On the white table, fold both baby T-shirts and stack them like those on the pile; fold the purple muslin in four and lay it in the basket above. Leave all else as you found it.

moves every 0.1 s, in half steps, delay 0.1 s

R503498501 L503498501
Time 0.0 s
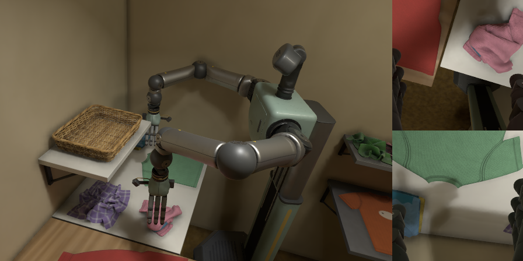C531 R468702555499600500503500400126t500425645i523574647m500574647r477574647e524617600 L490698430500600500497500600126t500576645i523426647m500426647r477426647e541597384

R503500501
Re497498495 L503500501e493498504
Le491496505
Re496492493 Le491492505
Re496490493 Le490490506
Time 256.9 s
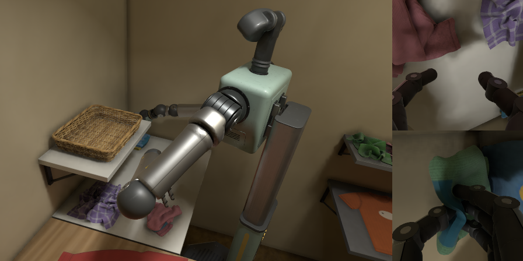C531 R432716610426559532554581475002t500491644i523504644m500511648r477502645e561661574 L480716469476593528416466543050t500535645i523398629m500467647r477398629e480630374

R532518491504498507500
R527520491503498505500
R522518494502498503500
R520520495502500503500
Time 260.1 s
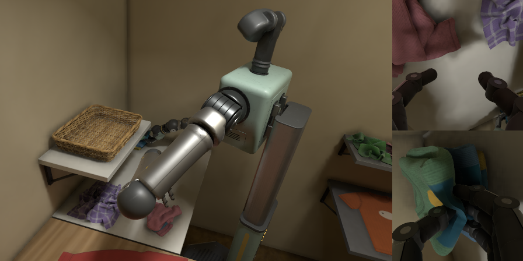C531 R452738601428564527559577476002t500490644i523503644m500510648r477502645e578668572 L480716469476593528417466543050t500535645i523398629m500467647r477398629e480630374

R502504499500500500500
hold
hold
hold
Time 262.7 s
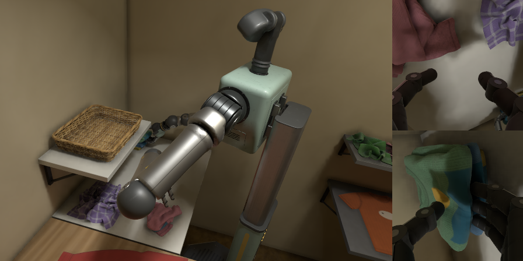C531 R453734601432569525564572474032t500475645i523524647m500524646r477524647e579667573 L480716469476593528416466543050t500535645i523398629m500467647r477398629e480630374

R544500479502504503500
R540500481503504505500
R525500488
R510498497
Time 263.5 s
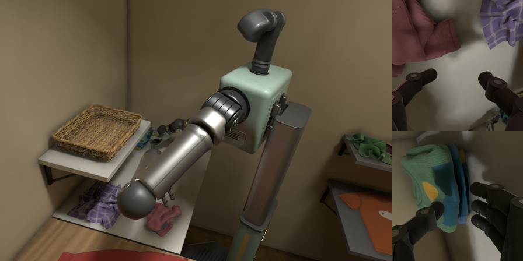C531 R462735597431567529561574473032t500475645i523524647m500524646r477524647e589669573 L480716469476593528416466543050t500535645i523398629m500467647r477398629e480630374

hold
hold
hold
hold
R510496485491512501500
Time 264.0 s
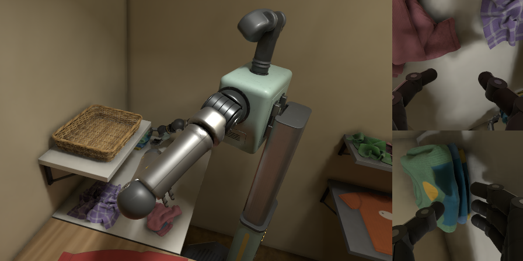C531 R462734597431567529561574473032t500475645i523524647m500524646r477524647e589669573 L480716469476593528416466543050t500535645i523398629m500467647r477398629e480630374

R518492471483522503500e512516468
R521490465480524505500
R521490465481524504500
R520492467480524502500
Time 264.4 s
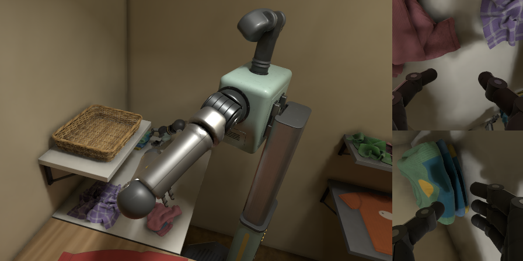C531 R465733592434569530556572458032t500475645i523524647m500524646r477524647e592671568 L480716469476593528416465543050t500535645i523398629m500467647r477398629e480630374

R519492466480526502500
R519490468481524504500
R519490466481524504500
R522490466481524504500
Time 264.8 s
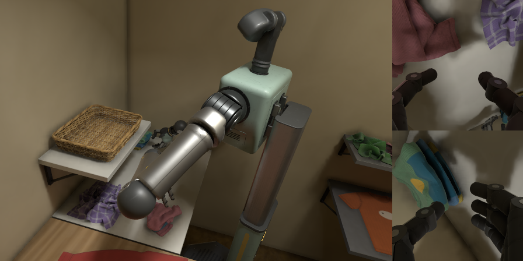C531 R469732585438572531545565439032t500475645i523524647m500524646r477524647e595674561 L480716469476593528416466543050t500535645i523398629m500467647r477398629e480630374

R520492467480524505500
R517494477480526505500e503512461
R512494484480526505500e498510460
R510494490480526505500
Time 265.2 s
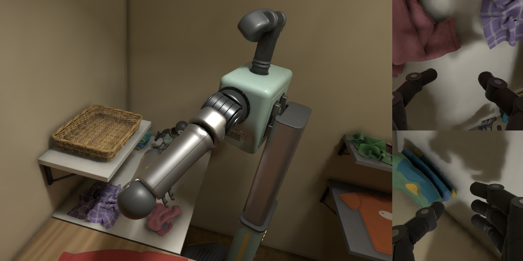C531 R473730578441575531530556423032t500475645i523524647m500524646r477524647e597677554 L480716469476593528416466543050t500535645i523398629m500467647r477398629e480630374

R510496490480526505500
R510496490481526507500
R510496490481526507500
R511494491481526507500
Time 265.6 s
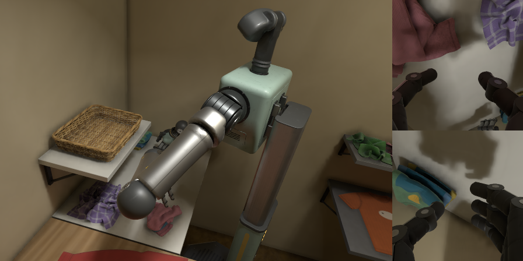C531 R475730576444577531512544411032t500475645i523524647m500524646r477524647e597678546 L480716469476593528416466543050t500535645i523398629m500467647r477398629e480630374

R510494490481526507500
R513496490480526505500
R510496490480526505500
R510494490481526507500e491504461
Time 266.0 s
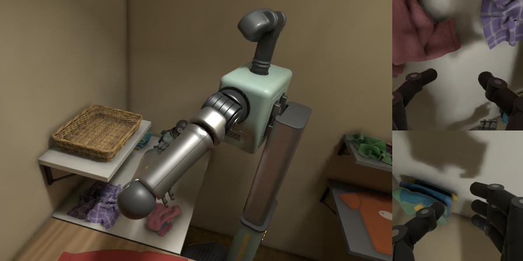C531 R477729573447579529492530405032t500475645i523524647m500524646r477524647e597679539 L480716469476593528416466543050t500535645i523398629m500467647r477398629e480630374

R512494489482526506500e493502460
R511494491482526506500e492500466
R508494491482524506500
R509498495488516503500
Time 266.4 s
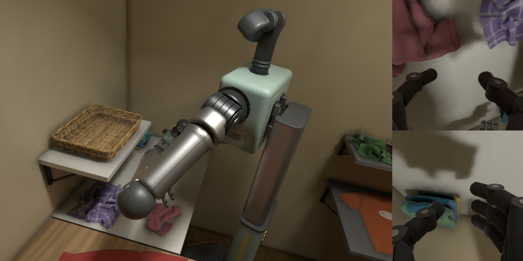C531 R479728571449581528473515405032t500475645i523524647m500524646r477524647e595679531 L480716469476593528416465543050t500535645i523398629m500467647r477398629e480630374

hold
hold
hold
L501498502
L499498503 B499500501
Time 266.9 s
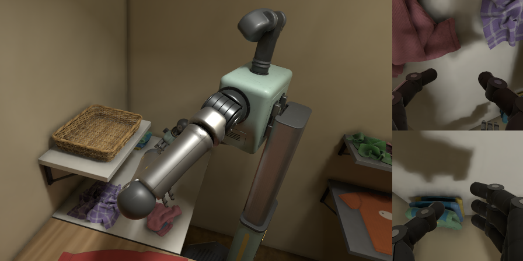C531 R479728571450582527466510407032t500475645i523524647m500524646r477524647e595679529 L480716469476593528416466543050t500535645i523398629m500467647r477398629e480630374

L498498504 B498499502
L497498506 B497499502
L495498507500502500500 B496499503
L493498508 B495499504
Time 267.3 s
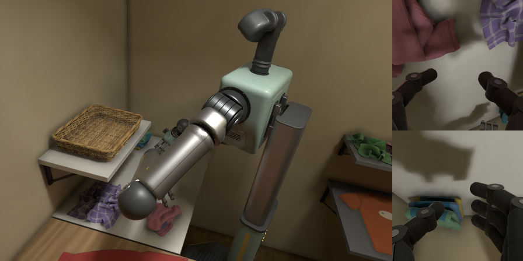C531 R480728570450582527466510406032t500475645i523524647m500524646r477524647e595679529 L480716469476593528416466542050t500535645i523398629m500467647r477398629e481631374

L490498510500502500500 B494498505
L488498511500502500500 B492497506
L485498513500502500500 B491497506
L486498515500504500500 B491497507
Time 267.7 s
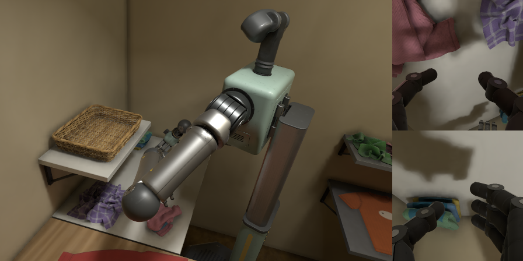C531 R481728568450582526468510406032t500475645i523524647m500524646r477524647e597679528 L479716469476593528416466543050t500535645i523398629m500467647r477398629e484632374

L484498516 B491497508
L479500519498504501500 B489497509
L478498522 B488497509
L480498521500504500500 B488496509
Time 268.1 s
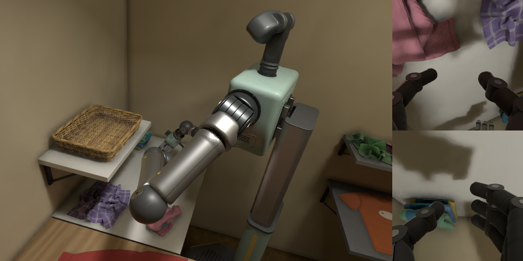C531 R483728564449582525470510405032t500475645i523524647m500524646r477524647e600679528 L480716469476593528416466543050t500535645i523398629m500467647r477398629e489634374

L480498521501504502500 B487496510
L476498523501504502500 B486496511
L473496525500504500500 B486496511
L473498525500504500500 B486495511
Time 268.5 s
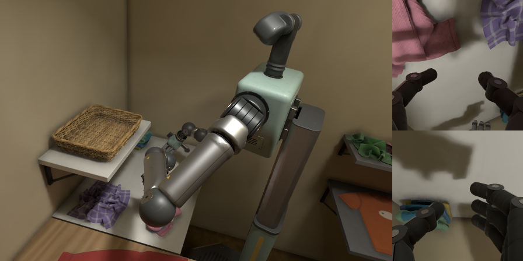C531 R486728560448582523473510404032t500475645i523524647m500524646r477524647e604679527 L480716469476593528417465543050t500535645i523398629m500467647r477398629e495636373

L471498526500506500500 B485495511
L474498527500506500500 B484495512
L472496528500504500500 B484495513
L474498527500504500500 B484495513
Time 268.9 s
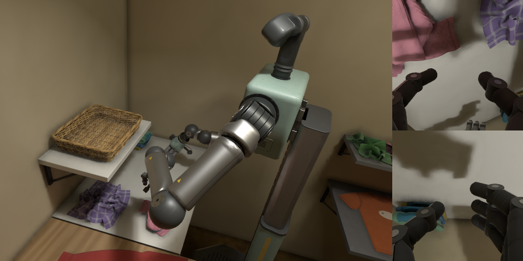C531 R490728555447582521476510403032t500475645i523524647m500524646r477524647e609679526 L480716469476593528417465543050t500535645i523398629m500467647r477398629e502638374

L468498528500506500500 B484495513
L469498530500506500500 B484495513
L470496529500506500500 B484495513
L470498529 B483495513
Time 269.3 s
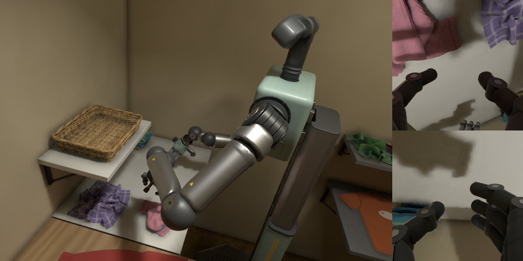C531 R494728549447582519480510403032t500475645i523524647m500524646r477524647e614679525 L480716469477593528417466543050t500535645i523398629m500467647r477398629e510640376

L470498529500504500500 B483495513
L471496526499506503500 B484495512
L471496526499506503500 B484495512
L470498529500504500500 B484495512
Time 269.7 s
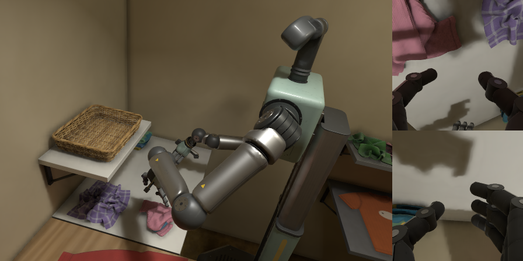C531 R498728544446582517484510402032t500475645i523524647m500524646r477524647e619679525 L480716469476593528417466543050t500535645i523398629m500467647r477398629e517642378

L472498528500504500500 B485496512
L474498527500506500500 B486496512
L475498524 B486496512
L475498524500504500500 B486495511
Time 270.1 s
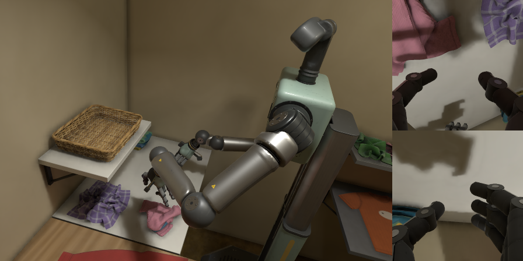C531 R502728540445582515487510401032t500475645i523524647m500524646r477524647e624679524 L480716470476593528417466544050t500535645i523398629m500467647r477398629e523642380

L478498522500504500500 B486496510
L478498522501504502500 B487496510
L480498521501504502500 B488496509
L481498520500504500500 B489496509
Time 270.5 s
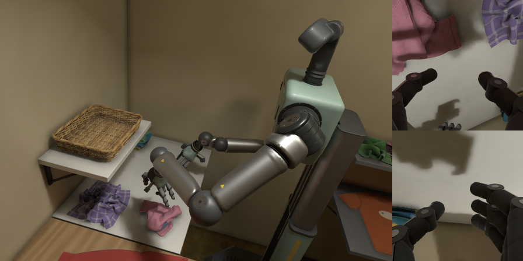C531 R506728536445582514491510401032t500475645i523524647m500524646r477524647e628679524 L480716470476593528417465543050t500535645i523398629m500467647r477398629e529642382

L480498518500504500500 B489497508
L484498516 B491498507
L486498512500502500500 B492498506
L486496512 B492498506
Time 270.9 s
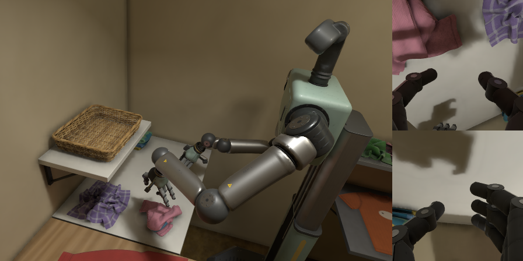C531 R509728533444582512493510401032t500475645i523524647m500524646r477524647e632679524 L481716470476593528417466543050t500535645i523398629m500467647r477398629e533642384

L488498511500502500500 B493498506
L493498511 B495498505
L493498508 B496498503
L495498507500502500500 B496499502
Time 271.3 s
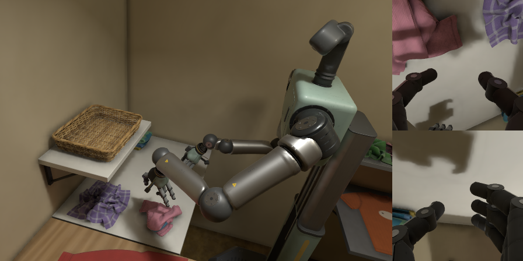C531 R511728530444582511495510401032t500475645i523524647m500524646r477524647e634679524 L481716469476593528417466543050t500535645i523398629m500467647r477398629e536641386

L498498504 B497499502
L501496502
hold
L501498502
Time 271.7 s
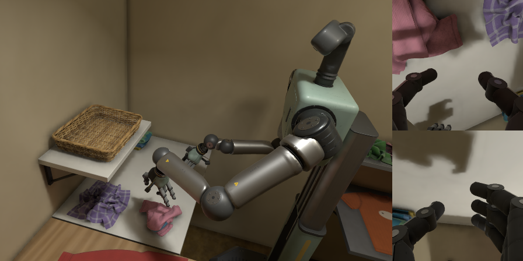C531 R512728530444582511495510401032t500475645i523524647m500524646r477524647e635679525 L481716470477593528417466544050t500535645i523398629m500467647r477398629e537641387

hold
hold
hold
hold
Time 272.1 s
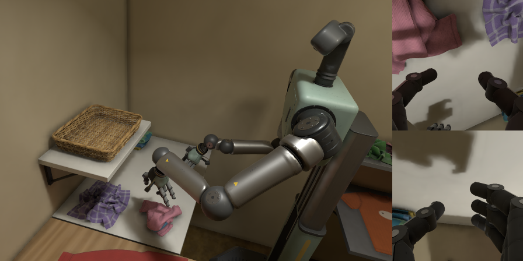C531 R512728530444582511495510401032t500475645i523524647m500524646r477524647e635679524 L481716470477593528417466544050t500535645i523398629m500467647r477398629e537641387

Rt500498500i500503501m500501501r500502500 L503498501
Rt500488503i500517503m500511503r500517503
Rt500471504i500546501m500528504r500545500
Rt500459502i500559492m500541501r500560492
Rt500462498i500553485m500538497r500553485
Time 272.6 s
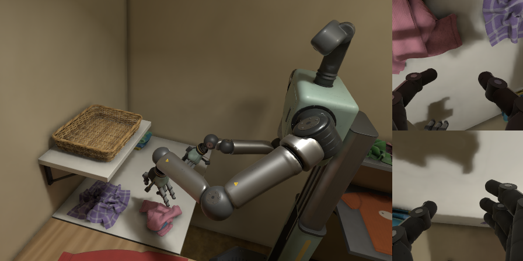C531 R512728530444582511495510401066t500459649i523553651m500542651r477552650e635679524 L481716470477593528417466543050t500535645i523398629m500467647r477398629e537641387

Rt500474496i500537481r500538482
Rt500484495m500511497
Ri500511492r500511492
Rt500496498
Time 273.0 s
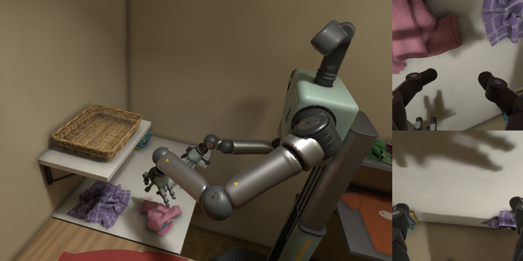C531 R512728530444582511495510401126t500427646i523599632m500573647r477599632e635679524 L481716470477593528417466543050t500535645i523398629m500467647r477398629e537641387

R503498501497504499500t500501499m500498499r500502498 L503500498500496500500t500502500m500497500
R504498502491514501500t500505500m500494500 L509506492500484496500
R506498506484524500500t500508500m500491500 L514510488499474494500
R506498506481528499500t500510500m500490500 L514512488499470494500
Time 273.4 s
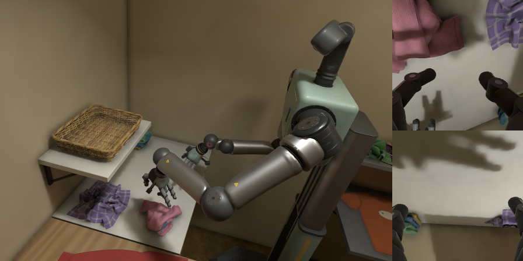C531 R512728530445583511488505401123t500429645i523602629m500569647r477602630e634679523 L482717469476594526413468537053t500536645i523398629m500465647r477398629e538642387

R504496507483528498500t500510500m500490500 L514512488498470492500t500501500
R505498509484528500500t500509500m500490500 L515514487498470492500
R506498506484526500500t500507500m500489500 L514512488498470492500
R506498506483526498500t500506499m500489499 L514512488498470492500
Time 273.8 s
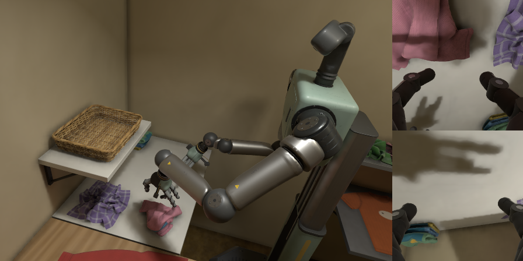C531 R513728532448584511468492406099t500440646i523602629m500556647r477602629e633679517 L484720465476595520405473516055t500537645i523398629m500464647r477398629e539644388

R506496506481528499500t500506499m500489499 L515512487498470492500
R506498506483528498500t500507500m500489500e488498484 L514514485497470495500
R507498508483528498500t500508500m500489501e491500501 L513514486499470494500
R507498508484528500500t500509500m500489501e494502510 L513514490499470494500
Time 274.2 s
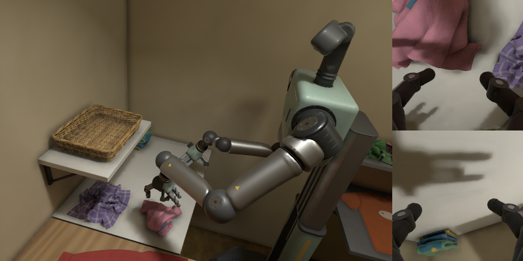C531 R514728533451586510449480416079t500446645i523602629m500543646r477602629e631678512 L487724462478597513403478494055t500537645i523398629m500464647r477398629e540646389

R508500509486528499500t500509500m500488500e493500508 L512514493499472494500
R508500509485528497500t500509500m500494500e489500502 L514516492500472493500
R508498509485528497500t500509500m500495500e489500502 L512516493500470493500
R509498508486528499500t500509500m500496500e492500502 L511518491500470493500
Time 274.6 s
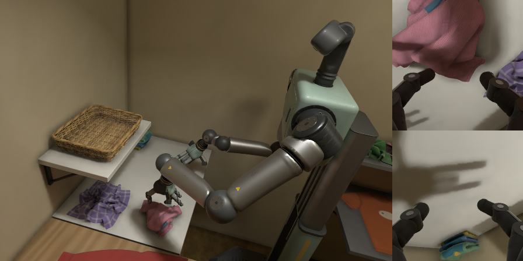C531 R515728535454588509433472432058t500456645i523602629m500532647r477602629e630678514 L489727460480598509405483473055t500537645i523398629m500464647r477398629e542649391

R508498509486530499500t500509500e491500501 L514516492500470493500
R508498509486530499500t500511500e492500502 L514516492499472494500
R508498509486528499500t500503499m500493498r500499501e492500502 L512516493499472494500
R509498508485528497500t500501500m500499500r500501500e490498499 L511516491500470493500
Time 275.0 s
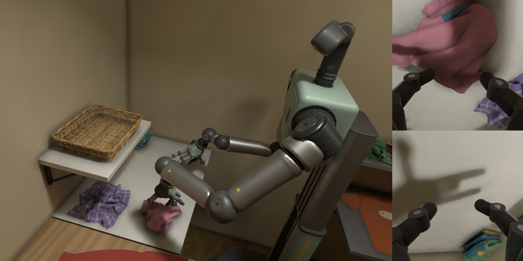C531 R516728536456589509420466451044t500466645i523602629m500528647r477602629e629678514 L491731458484599505413488453055t500537645i523398629m500464647r477398629e543651393

R508498507485530497500t500502500e489500502 L512516493500474493500
R508500507487530498500t500504499m500498499r500499500e492500509 L507518496
R509502508487530498500t500509498i500497502m500489497r500497503e491500508 L503518498498496497500
R509500508487530498500t500503500i500500499m500502500r500502498e485500502 L503518498498500497500
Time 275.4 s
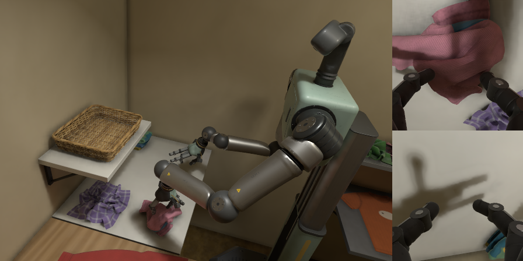C531 R518728538460591509411463474039t500469645i523602630m500525646r477601631e628678515 L493736457487599503420492441055t500537645i523398629m500464647r477398629e544653395

R509500508488530495500i500501499m500505501e483498498 L503518501
R508500507488530495500r500503497e481498499 L503518501501502497500
R508500507489530497500r500503497 L503516501500500496500
R509502508489530497500 L503518498
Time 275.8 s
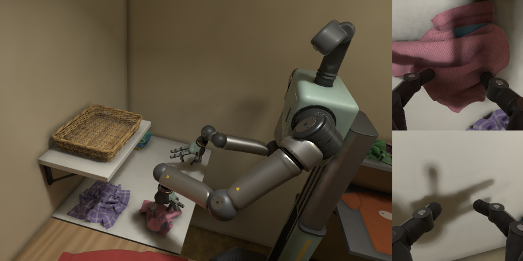C531 R519728540464593509407464498039t500471645i523603629m500527646r477600631e625678514 L493740456490599503419494441055t500537645i523398629m500464647r477398629e544653397

R508502507489524497500e488500507 L503516498499500498500
R506500503495512499500e493500508
R504498502500504500500
hold
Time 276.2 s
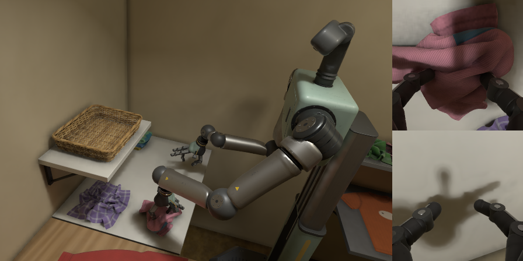C531 R521729541467594508407466514039t500471645i523603629m500528646r477600631e624678515 L493743456492600502419494441055t500537645i523398629m500464647r477398629e544654398

hold
hold
L501502502501500497500
L501510502500500493500
L501518502503500489500
